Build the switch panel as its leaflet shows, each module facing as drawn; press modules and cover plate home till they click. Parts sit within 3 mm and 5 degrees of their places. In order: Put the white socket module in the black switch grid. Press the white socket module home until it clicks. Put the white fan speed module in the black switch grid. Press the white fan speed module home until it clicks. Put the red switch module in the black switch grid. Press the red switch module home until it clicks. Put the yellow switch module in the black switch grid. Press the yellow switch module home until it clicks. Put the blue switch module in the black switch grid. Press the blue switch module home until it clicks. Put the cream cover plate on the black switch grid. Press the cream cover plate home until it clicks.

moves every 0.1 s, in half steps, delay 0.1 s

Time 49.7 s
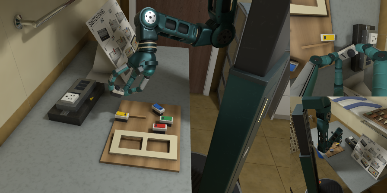C536 R483617418448585488430466562030t500492653i545526653m492505652e564576450

R461496507525454531500
R461494507528454529500
R461496507531454526500
R461494507534454524500
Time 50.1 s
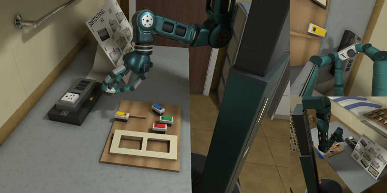C536 R474616420435574482424439523030t500492653i545526653m492505652e561576449

R458492507535456522500
R458490507536456519500
R458488507536454517500
R458486507539454511500
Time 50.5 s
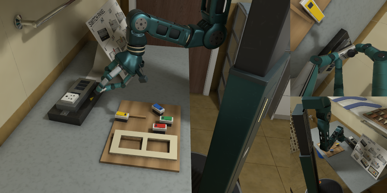C536 R465614422431569478433428483030t500492653i545526653m492505652e555577448

R457486506539454508500
R457486506541454504500
R458486507540454500500
R458486507540454494500
